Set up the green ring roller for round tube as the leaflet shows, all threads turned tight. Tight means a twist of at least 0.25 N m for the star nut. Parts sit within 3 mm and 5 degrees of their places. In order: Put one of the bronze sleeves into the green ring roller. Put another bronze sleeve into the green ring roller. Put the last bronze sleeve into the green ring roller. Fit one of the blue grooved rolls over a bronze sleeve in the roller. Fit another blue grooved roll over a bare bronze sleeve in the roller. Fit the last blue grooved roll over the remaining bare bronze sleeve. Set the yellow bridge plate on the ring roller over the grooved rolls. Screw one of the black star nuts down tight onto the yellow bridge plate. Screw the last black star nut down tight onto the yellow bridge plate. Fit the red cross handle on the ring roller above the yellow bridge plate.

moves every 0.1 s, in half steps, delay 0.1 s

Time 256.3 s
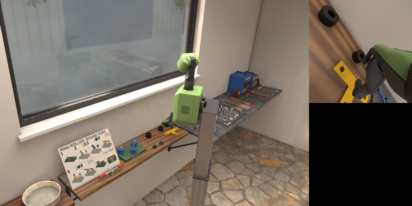C523 R551794778526592529422502562030t516516607i516578607m506544575r490540566e612703728

R568524566502514501500
R560526556500516504500
R542526536500514506500
R522522520498512506500
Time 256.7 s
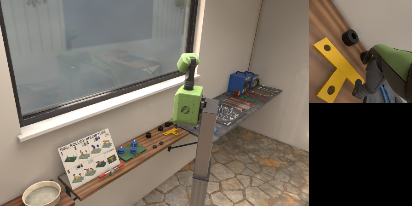C523 R566800792527593526429501570030t516516607i516578607m506544575r490540566e611703728

R508512507499506504500
R501504503499502502500
hold
hold
R496512499
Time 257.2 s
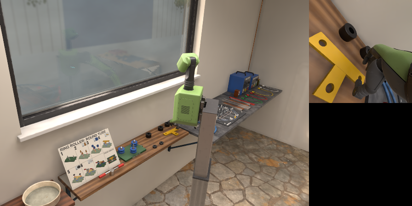C523 R567801793526593525431500572030t516516607i516578607m506544575r490540566e610705728

R494524498
R492534499
R494534500
R496530500
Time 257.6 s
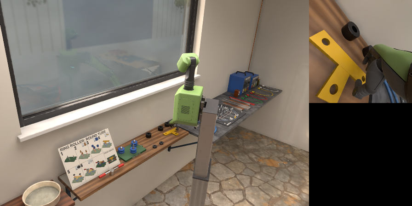C523 R566807792526593525431500572030t516516607i516578607m506544575r490540566e606711724

R498522499
R498518499
R500514500500500500500
R500510500
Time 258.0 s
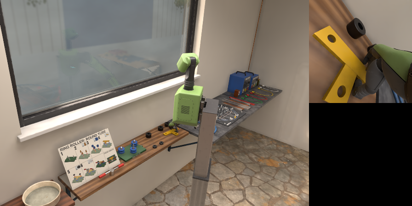C523 R565811792526593525431500572030t516516607i516578607m506544575r490540566e603714723

hold
hold
Rt502508500i501492501
Rt501507500i500497500
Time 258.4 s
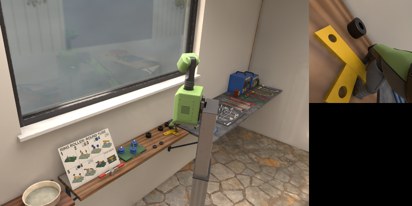C523 R565811792526593525431500572030t515516607i516578607m506544575r490540566e603715723

Rt502510498i502490498m500500497r500500497
Rt502515496i503485495
Rt502516495i502484495m500500497r500500497
Rt502516495i502485495m500500497r500500497
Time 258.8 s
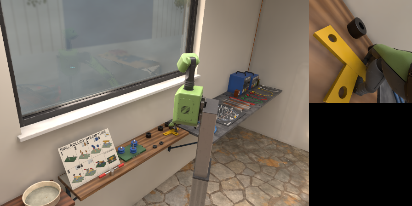C523 R565811792526593525431500572021t516522606i517573606m506544572r490540564e602715723

Ri502484495m500500497r500500497
Rm500500497
Rm500500497r500500497
R500504496498504499500
R496502488497510503500m500500497r500501497
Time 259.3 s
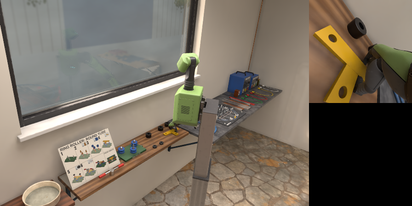C523 R565811792526593525431500572021t516523606i517573606m506544568r490540560e603715723

R493502476493518508500
R490502466491528512500m501500497r500501498
R492502460490534513500
R496502462491536512500
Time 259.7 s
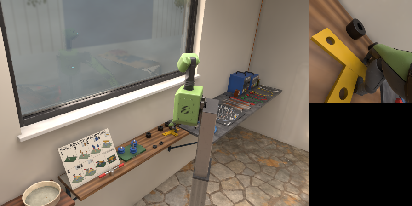C523 R564811789524595518440500580021t514523607i517573607m506544565r490541557e604714722

R501502466491538512500m500501499r500501499
R503502467494540510500
R506502468494540509500
R509502467495540507500
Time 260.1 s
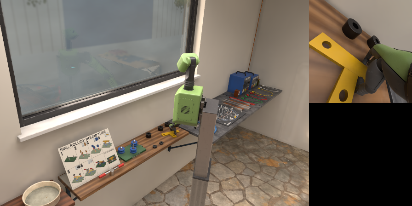C523 R563811782519598508462500593021t513523606i517573607m507545563r490542556e606715720

R511502466497540507500
R513502467498540506500
R514502465499542504500
R517502462499542502500
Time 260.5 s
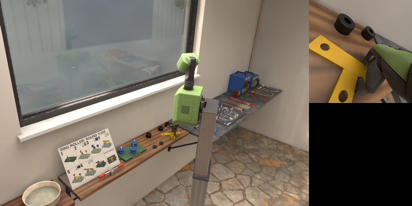C523 R565811775515599500492501600021t514523607i517573607m507545563r490543556e608716718

R518502460499542502500t505516494i503484494r500501500
R518504455499540502500
R515504452501540503500
R514504449501540503500
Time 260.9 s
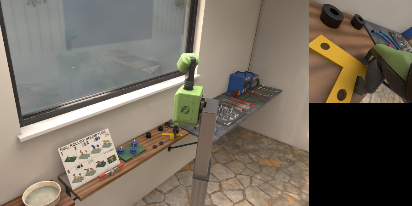C523 R569811767513599497520501598021t516523606i518573607m507545563r490543556e609718714

R511502446501540503500
R507502445501540503500
R503502443501540503500t501513495i501485494m500500499
R501502444504540501500t501514495i501484494
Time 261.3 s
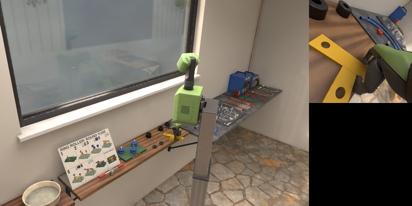C523 R571811758510599495544500590021t517523606i518574607m507545563r490544556e609720711

R502502451502534501500t501515495i502483493
R506502464503526499500t501513496i503485494
R506502479501516498500t500514496i503484494
R504502489501508498500t499515495i503483493
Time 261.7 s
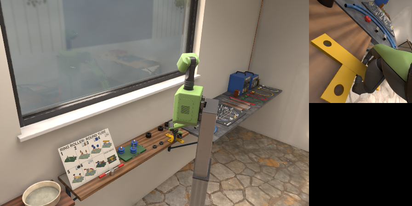C523 R571812748508600495565498576021t519523606i517573607m507545562r490544556e608724706

R503502497
hold
hold
Rt499508498i501491497
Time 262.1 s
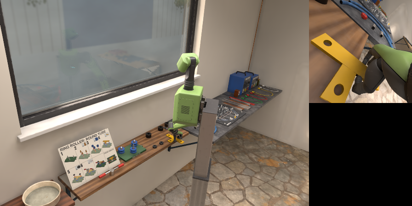C523 R571812747509599495567498574021t518523606i517573607m507545562r490544556e607724705

Rt501500500i500499500
Rt500498500i500501500
Rt500497500i500503500
Rt499497500i500504500
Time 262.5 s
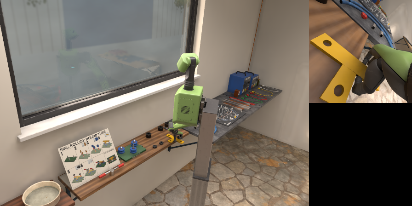C523 R572812747509599495567498574023t518521606i517574607m507545562r490544556e608724705

Rt499497501i500504501
R499498502i500502500
Rt500498501m500499502r500499502
R499500502t499498500m500499506r500498506
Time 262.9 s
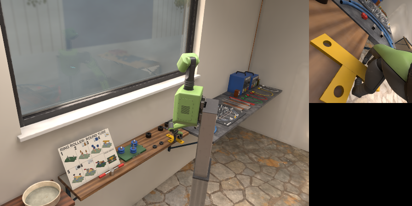C523 R572812747509599495567498574028t517518607i517578607m507545562r490543556e608724705

R499506502499500502500r500497507
R499508502499498504500m500500506r500498507
R500510500t499499500m499500506
Rm499500506r500500503
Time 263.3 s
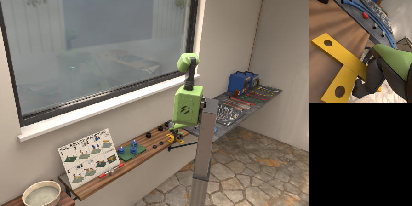C523 R572813748508600495566499575029t517516607i517578607m507544569r490540564e608724705

R500504500499500502500
hold
R500502500
Rt501505500i500495501
hold
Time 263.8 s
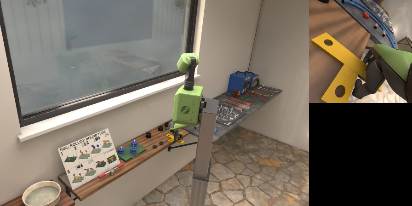C523 R571813747507600495566499575030t516516607i517578607m506543573r490540566e608724705

hold
Rt500503500i500495500
Rt499498500i500495500
Rt500504498i501494497m501500500r500500499
Rt501512496i502488494m501500497r500500497
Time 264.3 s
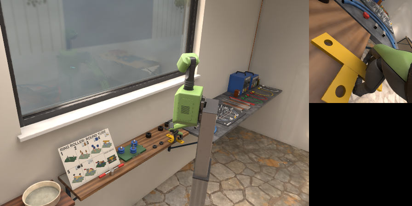C523 R571813748507600495566499575023t516519607i517572608m506543573r490541566e608724705

Rt502519494i503484492
Rm500500497r500500497
Rt502519494i503483493m500500497r500500497
Rm500500497
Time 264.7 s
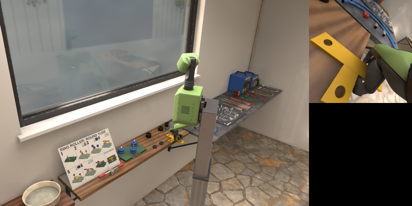C523 R572814747507600495566499575021t517521606i517570607m507544570r490541562e608724705

Rm500500497r500500497
Rt501518494m500500497r500501497
R500496500
R500488500502500501500m500500497r500501497
R502478501503500499500
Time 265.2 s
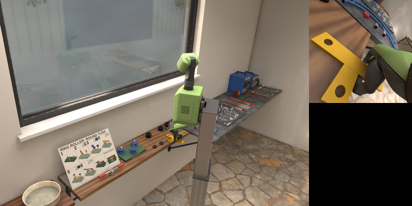C523 R571813747507600495566500575020t517522606i517570607m507544566r490541558e608724705

R500472500505498498500
R498468499m500501498r500501499
R499462497504498500500
R499460497505500498500
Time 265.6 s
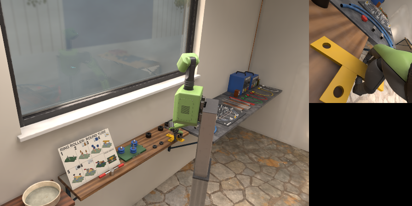C523 R572809748508600497565497576021t517522607i517570608m507545564r490542556e610722706

R499460497505500498500
R499458497505498498500
R499454497507498499500
R499456497506498500500
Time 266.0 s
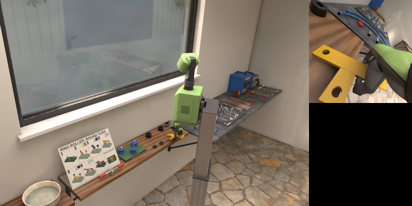C523 R572801748510600501564493576021t517522607i517570608m507546563r490543556e613719709

R497460497506498500500
R500470496
hold
hold
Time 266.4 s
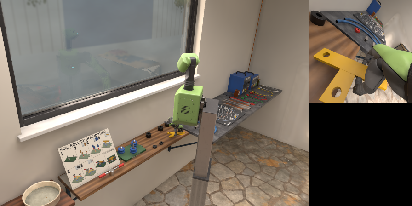C523 R572794748511599505563489577021t517522607i517570608m507546563r490543556e615716711

hold
hold
hold
R497496497
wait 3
R486494497500494506500
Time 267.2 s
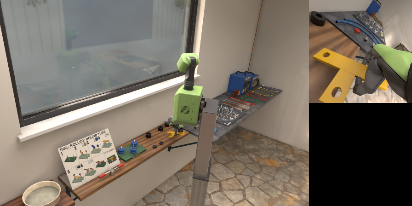C523 R572794748511599505563489577021t517522607i517570608m507546563r490543556e615716711

R471488497499488513500
R454482497498480521500
R444476495499474525500
R436474492499470525500
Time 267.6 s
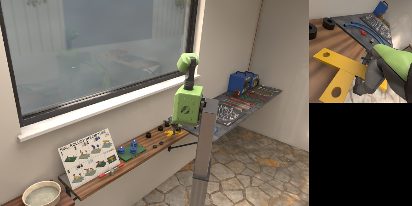C523 R565792748501600505556495583021t517522607i517570608m507546563r490543556e616714713

R433472490497468525500
R433470490497466523500
R435468491498464521500
R434468493500462517500
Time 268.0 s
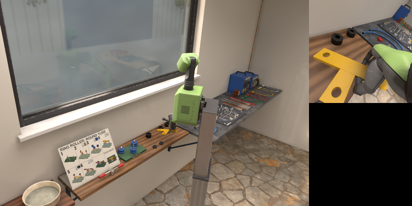C523 R551787747485599501535504594021t517522607i517570608m507546563r490543556e617710716

R435468491500462515500
R435468491500462515500
R436468492503464514500
R436466494504464512500
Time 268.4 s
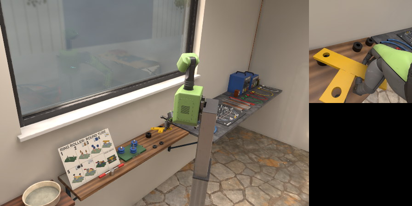C523 R537781745476597496508506599021t517522607i517570608m507546563r490543556e617707720

R438466493506464513500
R451470493504470510500
R465478495503478508500
R483486495502488505500
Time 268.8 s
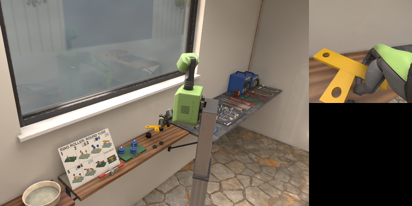C523 R525776744472596493485503599021t517522607i517570608m507546563r490543556e614706723

R494490498
R501494498
hold
hold
hold
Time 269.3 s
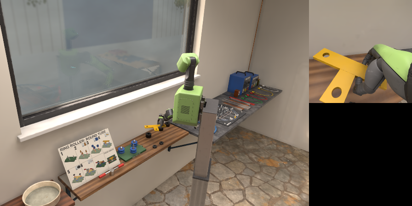C523 R524775744471595493481502598021t516522607i517570608m507546563r490543556e614706724

hold
R503494497
hold
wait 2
B500500503
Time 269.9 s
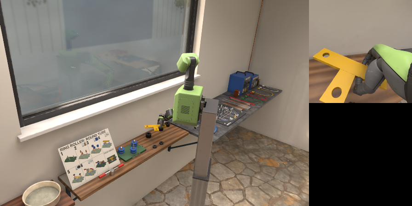C523 R524774744471595493481502598021t516522607i517570608m507546563r490543556e614705725

B500500513
B500500529
R498496495 B500500545
B500500557
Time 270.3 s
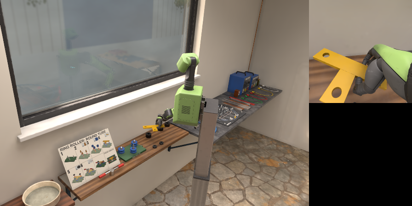C523 R516774740471595491475502597021t516522607i517570608m507546563r490543556e607705727

R496496494499500502500 B500500567
B500500573
R500496496 B499500577
B499500576
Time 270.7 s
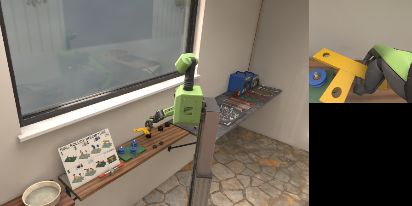C523 R496774728473595486458502591021t516522607i517570608m507546563r490543556e591706730

B499500573
B500500567
B500500557
B499500544
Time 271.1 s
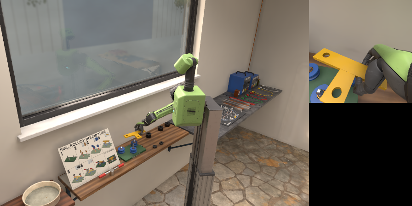C523 R475775707477595480439502579021t516522607i517570608m507546563r490543556e564706730

B499500529
R507494502 B499500514
hold
R504496502
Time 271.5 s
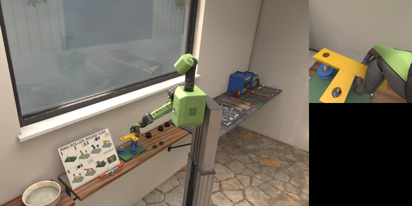C523 R471774702478595479435502576021t516522607i517570608m507546563r490543556e559706730

hold
hold
hold
R494502499498496501500
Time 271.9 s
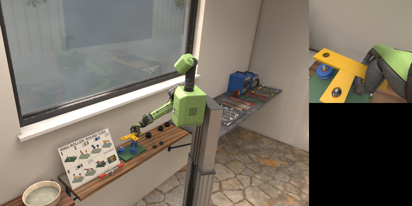C523 R471774702478595479435502576021t516522607i517570608m507546563r490543556e559705730

R486514498498492504500
R473530498499484506500
R469542496499478506500
R475538497499480506500
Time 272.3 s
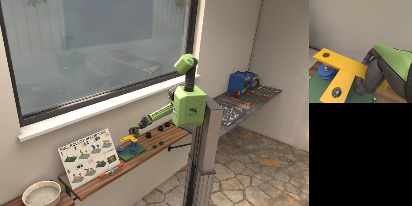C523 R467779702478595477429500570021t516522607i517570608m507545562r490543556e559709727

R488526497501486504500
R496510498500492503500t503519492
hold
hold
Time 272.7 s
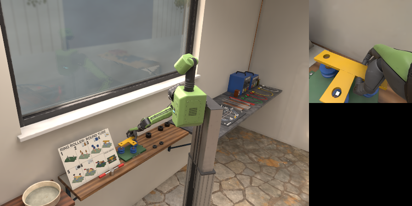C523 R464785702478594476423498564021t516522608i517571608m507545562r490543556e559714723

hold
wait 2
R504494499
hold
hold
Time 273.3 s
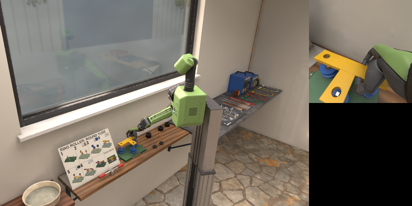C523 R464785702478594476423498564021t517522608i517571608m507545562r490543556e559714723

hold
R502498499497500502500
R502500499495500504500
R501500502495500504500
R503500500495500504500
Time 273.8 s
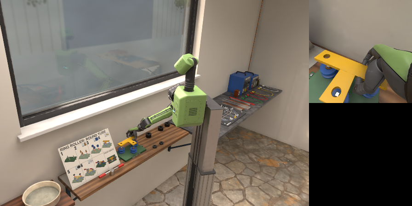C523 R464785702477594474423498564021t517522608i517571609m507545562r490543556e559714723

R502504499495500504500
R503510498
R502514499498500501500
R502516499
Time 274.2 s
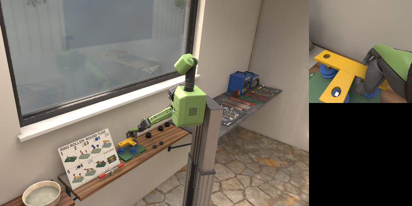C523 R464788702476593472423499564021t517522608i517571609m507545562r490543556e560715722

R503516498497500500500
R504516499
R503516500
R503514498
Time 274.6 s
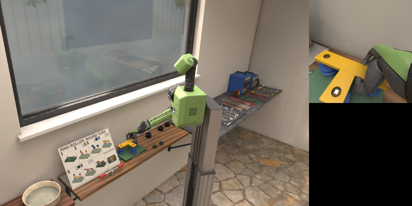C523 R464791702476593472423499564021t517522608i517571609m507545562r490543556e560717719

R503512498
R503510498
R504508499
R503506500
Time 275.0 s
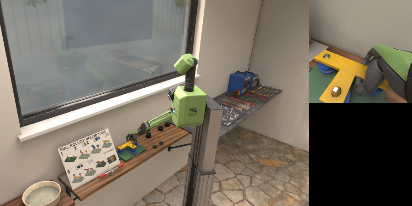C523 R463795702476593472423500564021t517522608i517571609m507545562r490543556e560720717

R504506499
R504506499
hold
hold
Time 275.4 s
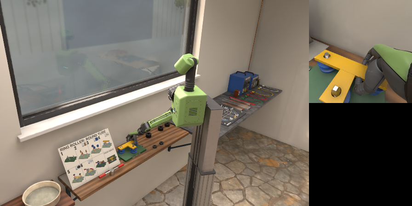C523 R464795702477593472422499563021t517522608i517571609m507545562r490543555e560720717

R504508499502504496500t501510496i501490496r500500501
R504506499507504492500t500499500i500499500
R506504501508504491500t500498500i500501500
R507500502508504491500t500497500i500502500
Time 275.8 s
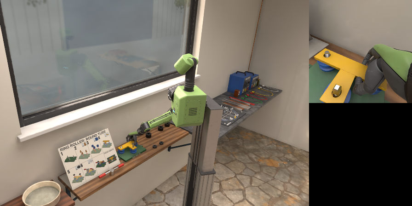C523 R464796702481595476423500563023t517521607i516572609m507545562r490544556e559721715

R507500502505504493500t499496500i500503499r500500499
Rt499494501i499506499m500499503r500499501
Rt499497500m500499506r500497506
Ri500503499
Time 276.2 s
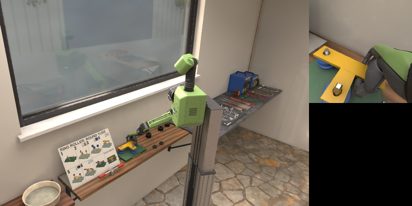C523 R465796702484597479423501564030t516516608i516578608m507545564r490543556e558722714

R502500503i500500499m500500506r500498510
R502492503m500500505r500499509
R502480503i500499500m500499505r500500509
R502462503501502502500
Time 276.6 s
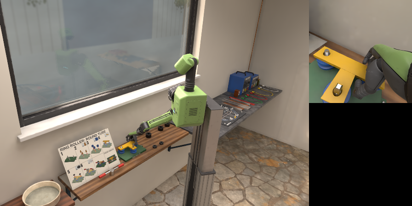C523 R465795702484597480424501565031t516516607i516579607m507544571r490540565e559722715

R503448500502502503500r500500499
R502452499r500500497
R500466497m500500501r500500496
R499484498
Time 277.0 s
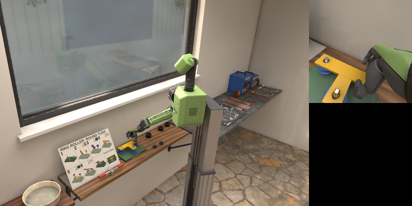C523 R465786702482597481424499565030t516516607i516578607m507543574r490540568e559716721

R500494500500500500500
hold
hold
hold
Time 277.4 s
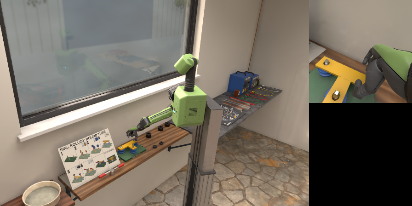C523 R465784702481596481425498566030t516516607i516578607m507543574r490540566e559715722

hold
R498502501
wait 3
Ri500501502
Rt502496507i499506510
Rt502487515i498517516
